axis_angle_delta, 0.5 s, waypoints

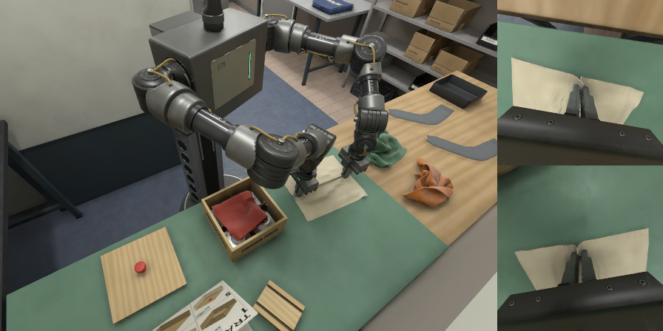R 467 -21 854, 1 0 -100, -90 43 -1, 7. L 572 183 854, 1 0 -100, 90 -44 0, 5. Base. Camera 614 -568 1639, -37 52 -77, 79 62 4

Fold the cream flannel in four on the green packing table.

right position: 0.2 -0.2 -0.9; rotation: 0.05 1.00 0.07 0.5; gripper: 0.5
left position: 0.1 0.2 -1.0; rotation: -0.33 0.94 0.04 0.5; gripper: 0.5
base: 0.0 0.0 0.0
